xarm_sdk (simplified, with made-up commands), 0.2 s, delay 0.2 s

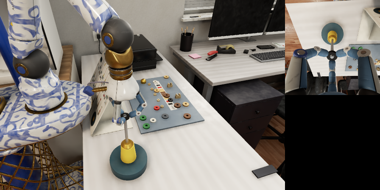R 339 -255 231, 0 0 -100, 52 85 0, 23, tips 0 -20 132, 16 9 131, -17 9 132. Base. Camera 284 -670 607, 21 79 -57, 96 -27 -1
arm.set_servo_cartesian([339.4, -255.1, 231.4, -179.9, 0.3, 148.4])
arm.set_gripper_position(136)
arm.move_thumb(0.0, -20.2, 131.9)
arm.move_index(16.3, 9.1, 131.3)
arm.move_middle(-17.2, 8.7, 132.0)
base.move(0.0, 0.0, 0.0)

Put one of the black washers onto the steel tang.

arm.set_servo_cartesian([339.3, -255.3, 174.4, -179.9, 0.4, 148.4])
arm.set_gripper_position(48)
arm.move_thumb(0.0, -18.2, 130.8)
arm.move_index(13.4, 6.6, 129.2)
arm.move_middle(-13.9, 6.4, 130.1)
base.move(0.1, 0.2, 0.0)
